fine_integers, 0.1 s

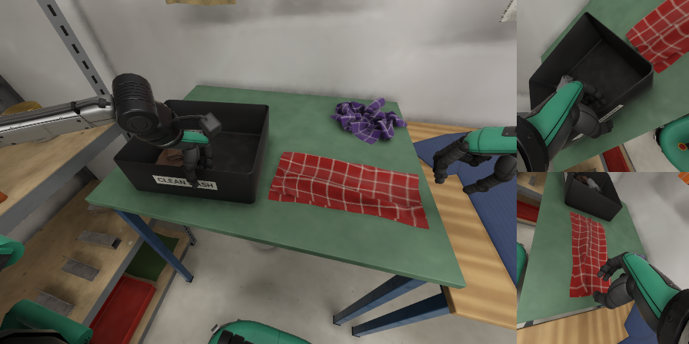R 478 -252 992, 0 0 -100, 48 88 0, 28, tips 15 25 124, 24 69 126, 7 68 125, -10 40 66, -21 39 60. L 388 258 953, -22 -1 -98, -97 -5 22, 35, tips 15 -22 124, 21 -72 125, 4 -72 125, -12 -72 121, -27 -74 109. Base. Head 17 41. Camera 128 25 1307, 64 22 -74, 29 -96 -3
47801,-25246,99188,7712,30410,-45,2839,1488,2504,12448,2362,6858,12564,652,6827,12502,-972,4016,6574,-2143,3890,5963,38760,25837,95285,21603,-20452,-2293,3504,1478,-2169,12435,2098,-7177,12509,383,-7169,12504,-1228,-7235,12122,-2732,-7426,10941,0,0,0,3011,7219

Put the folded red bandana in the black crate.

47813,-25243,99181,7711,30409,-46,2849,1466,2493,12450,2357,6843,12561,657,6787,12526,-979,4004,6623,-2125,3892,5969,38777,25837,95553,21581,-20484,-2271,3483,1465,-2232,12452,2094,-7184,12506,386,-7202,12492,-1225,-7242,12119,-2707,-7412,10941,10,3,1,3015,7217
